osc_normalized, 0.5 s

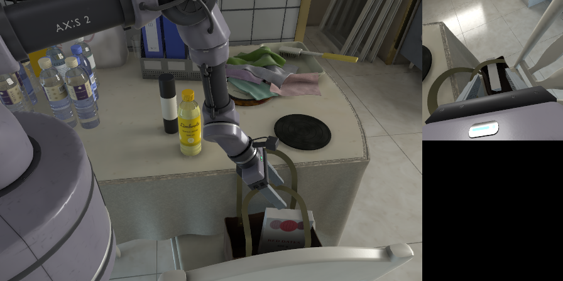R 509 -290 790, 32 -51 -80, -84 -55 2, 68. Camera -29 -483 1450, 59 46 -66, 61 -79 0

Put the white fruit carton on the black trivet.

[0.008, -0.001, -0.048, -0.013, -0.040, -0.008, -0.18]
